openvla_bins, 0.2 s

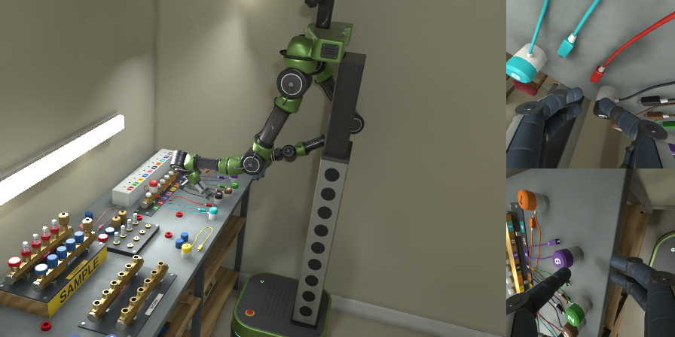R -16 24 2486, -64 63 44, 76 60 24, 50, tips 0 -34 145, 12 33 147, -12 33 147. L -209 121 2236, 58 75 31, -26 -19 95, 20, tips 0 19 146, 12 -18 146, -12 -18 147. Base. Camera 1119, 10 -90 -41

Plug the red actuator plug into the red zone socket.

128 128 128 128 128 128 100 128 128 128 128 128 128 128 128 128 127 138 132 128 127 127 42 128 128 128 128 128 128 128 128 128 128 128 128
